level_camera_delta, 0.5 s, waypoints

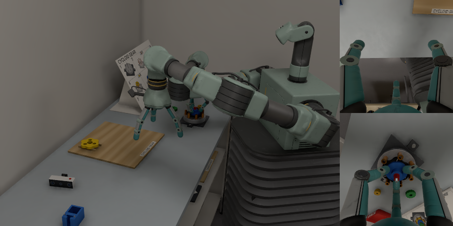R 142 781 1733, 0 100 0, -98 0 21, 34, tips 0 -25 146, 21 12 147, -22 13 147. L -26 611 1184, 0 100 0, -18 0 98, 142, tips 0 82 147, 71 -41 147, -71 -41 147. Base. Camera 842, 1 42 91, 100 -3 0

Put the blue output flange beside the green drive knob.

R499499500500499500473t500508500i492495500m506496500 L500500500500500500500 B500500500
